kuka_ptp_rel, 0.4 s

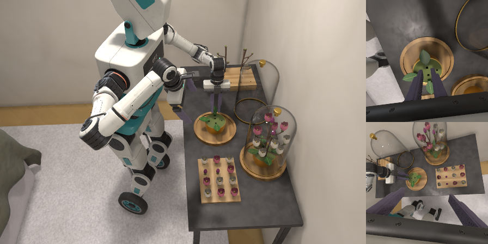R joints 125 63 -86 114 -58 89 -129, 385 -191 446, 21 37 -90, 18 -92 -34, 128. L joints 38 29 -41 116 55 -107 170, 415 111 128, 9 -21 -97, 93 37 0, 22. Torso joints 389. Base. Camera 677 -1008 1336, -24 61 -75, 93 36 -1

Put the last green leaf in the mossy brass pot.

R: PTP_REL {A1 -0.05, A2 0.05, A3 -0.02, A4 0.09, A5 -0.05, A6 -0.07, A7 0.00}
L: PTP_REL {A1 5.27, A2 5.59, A3 -0.32, A4 -0.03, A5 10.76, A6 0.28, A7 -10.57}
